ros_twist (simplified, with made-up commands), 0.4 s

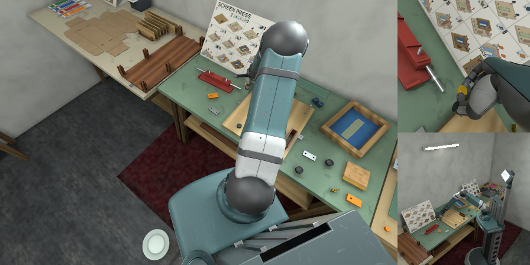R 589 -351 27, 1 0 -100, 82 -58 1, 8, tips 17 29 106, 18 59 108, 6 45 64. Base. Camera 2 151 766, 47 -18 -86, -35 -94 0

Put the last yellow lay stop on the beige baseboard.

twist: {linear: {x: -0.224, y: -0.043, z: 0.006}, angular: {x: -0.01, y: -0.01, z: -0.30}}
gripper: {position: 0.005}
thumb: {thumb_x: 0.000, thumb_y: 0.000, thumb_z: 0.000}
index: {index_x: 0.000, index_y: 0.000, index_z: 0.000}
middle: {middle_x: 0.000, middle_y: 0.000, middle_z: 0.000}
cmd_vel: {linear: {x: 0.000, y: 0.000}, angular: {z: 0.000}}
